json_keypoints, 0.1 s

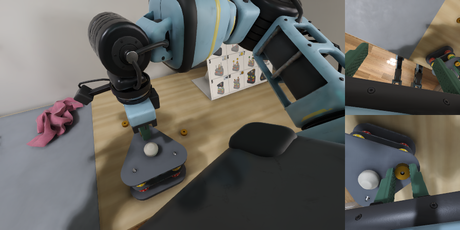R 407 -113 148, -1 -1 -100, 97 -23 0, 24. L 515 185 388, 0 0 -100, 0 -100 0, 110. Base. Head -38 48. Camera 205 -49 430, 53 -41 -75, -61 -79 0
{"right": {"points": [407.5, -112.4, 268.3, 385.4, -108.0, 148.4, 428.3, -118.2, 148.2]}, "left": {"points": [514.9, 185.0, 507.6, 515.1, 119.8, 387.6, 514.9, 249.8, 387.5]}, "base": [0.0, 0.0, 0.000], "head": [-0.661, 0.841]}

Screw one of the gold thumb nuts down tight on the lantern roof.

{"right": {"points": [407.1, -111.9, 267.3, 399.2, -106.4, 147.3, 414.4, -119.7, 147.4]}, "left": {"points": [515.0, 185.5, 507.6, 515.2, 120.3, 387.7, 515.1, 250.3, 387.5]}, "base": [0.0, 0.1, 0.000]}
